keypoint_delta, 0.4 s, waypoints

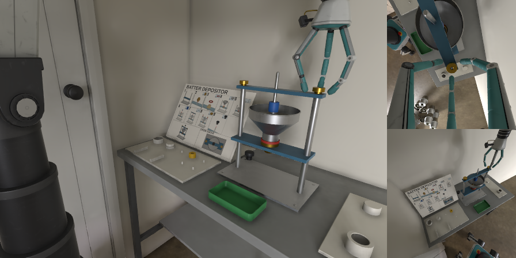R 331 82 581, 0 100 0, 100 0 -9, 52, tips 0 -32 199, 28 16 199, -28 17 199. Base. Camera 402, 0 32 95, 100 0 0

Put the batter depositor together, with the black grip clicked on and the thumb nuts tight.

R500475510500500500500500500t500500500i500500500m500500500 B500500500
